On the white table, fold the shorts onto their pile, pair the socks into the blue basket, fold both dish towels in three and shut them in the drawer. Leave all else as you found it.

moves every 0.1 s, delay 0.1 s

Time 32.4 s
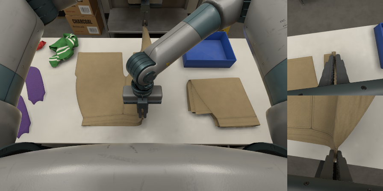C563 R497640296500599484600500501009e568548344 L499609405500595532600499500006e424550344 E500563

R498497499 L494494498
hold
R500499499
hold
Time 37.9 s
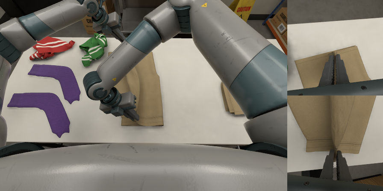C563 R490651296541591490591459504009e530552341 L471637405542587525591460489006e385575327 E500563

R496512499501499492500e482524492 L480531499500502491500
R496512499501499492500e483528491 L479532499500502491500
R496512499501499491500e482527490 L479531499500502491500
R496512499501499492500e484526490 L479530499500502492500
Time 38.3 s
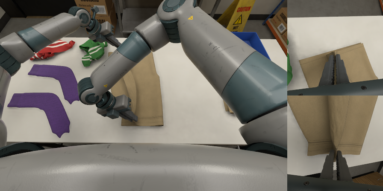C563 R488655296550586491587450505009e523559338 L464648405551583523586450487006e381583321 E500563

R497510499501499493500e487524491 L483526499500502493500
R498507499501499495500e492521493 L487520499500502495500
R499504499501499497500e495515495 L493511499500501497500
L497504499
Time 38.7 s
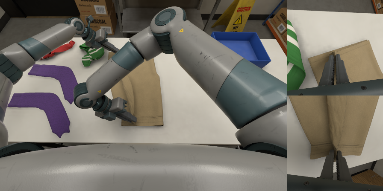C563 R487658297557582492582444505009e519567335 L458657405558579521581444485006e379590317 E500563

R501500499
hold
L501499499
hold
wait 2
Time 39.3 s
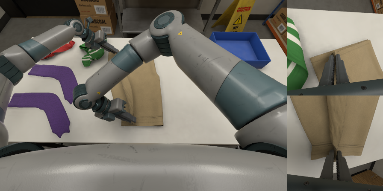C563 R487659296557582493582443505009e518569335 L458658405559578521581443485006e379591316 E500563

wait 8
R500501499500501506500 L500501499499499507500
R499503499501501513500 L498504499498497513500
R498505500501501518500 L498505499497496518500
R498505500501502520500 L497506499497495520500
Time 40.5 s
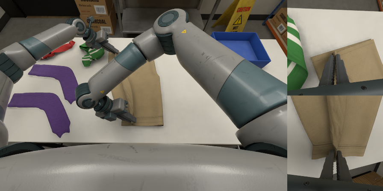C563 R487659296551586493586450504009e521569336 L458659405552583521586450487006e380589318 E500563

R496504499501502520500 L495506499497495521500
R496504499501502520504 L494505500497495521503
R496503499501501519500 L495504500497495520500
R498503499501501518506 L497502500497496518509
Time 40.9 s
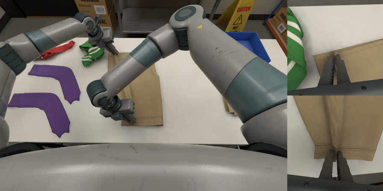C563 R485661297530595494595470502013e532568340 L456661405531593520595470493008e384584323 E500563

R499502498501501516500 L499501500498496517500
R500502499501501516509 L499501499498497516509e525488518
R500501499501501515500 L499500499498497516500
R500501499501501515500 L499500499498497515500
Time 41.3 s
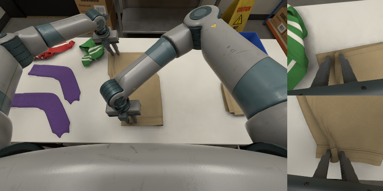C563 R484662297512599494599488501026e544569342 L455662405512598518599488498026e391581329 E500563

R499501499500501511500 L500500499499498511500
L499500499
R499501499 L498500499
R497500499 L497501498
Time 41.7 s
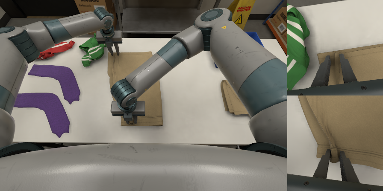C563 R484662297501600495600499500026e552571342 L454662405500598517600500500026e397578332 E500563

R493500499 L494501498
R489500499 L489501498
R485500499 L485500499
R483500499 L483500499
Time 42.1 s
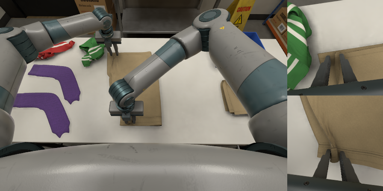C563 R482662297500600495600500500026e551572342 L452662405500598518600500500027e396578332 E500563

R482500499 L482500499
R483500499 L483500499
R483500499 L483500499
R483500499 L483500499
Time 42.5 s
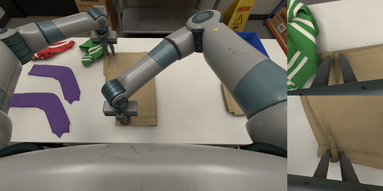C563 R477663297501600494600499500026e546572342 L447662405500598517600500500027e393578330 E500563

R483501499 L482500499
R483498499 L483498499
R488488500 L486488499
R493475500 L490475499
